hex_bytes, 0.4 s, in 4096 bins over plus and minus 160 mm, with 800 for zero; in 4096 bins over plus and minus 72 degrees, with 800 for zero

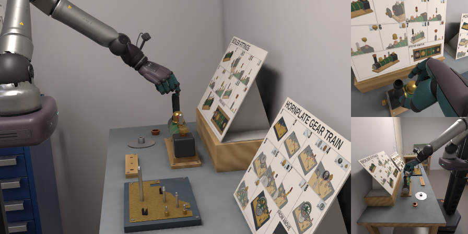R -44 388 1685, 27 89 37, 81 0 -59, 30, tips 15 16 124, 15 78 125, 6 44 74, -10 40 66, -21 40 60. Base. Camera 584, -2 27 96, 100 6 0

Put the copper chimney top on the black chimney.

7723DBA316ED8339F3AEF800800800800800800800800800800800800800800800800800800
